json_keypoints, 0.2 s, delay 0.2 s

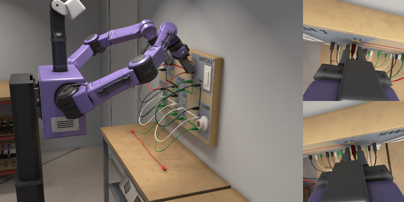R 631 -50 1270, 56 2 -83, 3 -100 -1, 23. L 623 191 1271, 58 1 -82, 2 -100 0, 23. Camera -63 -1507 1563, 32 91 -27, 95 -33 2
{"right": {"points": [563.7, -52.7, 1368.7, 630.5, -28.0, 1269.7, 631.9, -71.4, 1269.4]}, "left": {"points": [553.6, 189.7, 1369.0, 623.2, 169.5, 1271.0, 622.2, 212.9, 1270.9]}}

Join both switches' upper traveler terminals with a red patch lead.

{"right": {"points": [560.2, -53.7, 1369.3, 627.1, -28.1, 1270.6, 628.6, -71.8, 1269.9]}, "left": {"points": [550.8, 189.0, 1369.7, 620.4, 168.5, 1271.7, 619.4, 212.3, 1271.6]}}
